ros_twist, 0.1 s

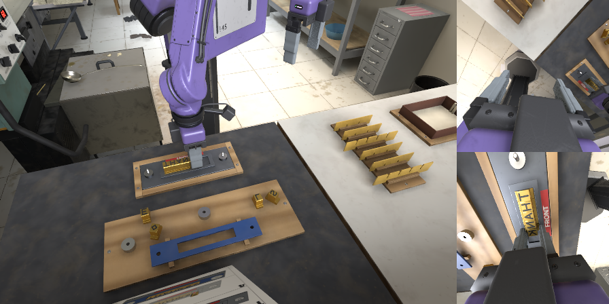R 338 -385 34, 0 0 -100, -87 50 0, 27. L 415 -82 231, 0 0 -100, 0 -100 0, 94. Base. Camera 720 -665 526, -48 51 -71, 73 68 -1

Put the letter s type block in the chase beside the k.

right_twist: {linear: {x: 0.009, y: 0.002, z: 0.081}, angular: {x: 0.00, y: 0.00, z: 0.00}}
right_gripper: {position: 0.027}
left_twist: {linear: {x: 0.000, y: 0.000, z: 0.000}, angular: {x: 0.00, y: 0.00, z: 0.00}}
left_gripper: {position: 0.094}
cmd_vel: {linear: {x: 0.000, y: 0.000}, angular: {z: 0.00}}
